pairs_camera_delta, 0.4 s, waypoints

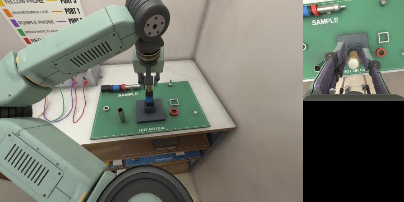R -9 -69 469, 0 39 92, 100 0 0, 33. Camera 1300, 0 -67 -74

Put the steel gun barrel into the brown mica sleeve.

position x=+0 y=-9 z=-11 rotation rx=-0.3 ry=+0.3 rz=+0.0 grip=+20
